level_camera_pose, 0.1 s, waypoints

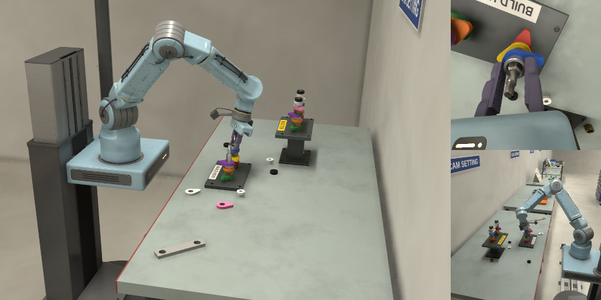R 42 682 1774, -24 97 -9, -33 0 94, 25. Base. Camera 783, 1 37 93, 100 -2 0
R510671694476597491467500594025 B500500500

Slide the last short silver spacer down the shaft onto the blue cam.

R510671694475596491468500595036
